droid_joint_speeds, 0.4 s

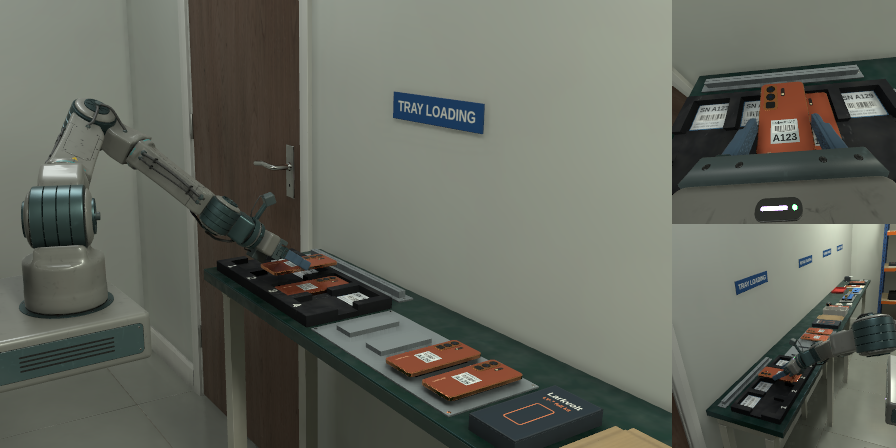R joints -69 70 -65 130 160 45 78, 605 91 71, 82 -3 -57, -4 -100 0, 77. Torso joints 534. Base. Camera -320 -1430 618, 55 80 -25, 83 -56 0

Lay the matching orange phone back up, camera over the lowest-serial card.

[-0.49, 0.23, -0.15, -0.32, -0.27, -0.53, 0.76, 0.37, 0.001, 0.000, 0.000, 0.000]
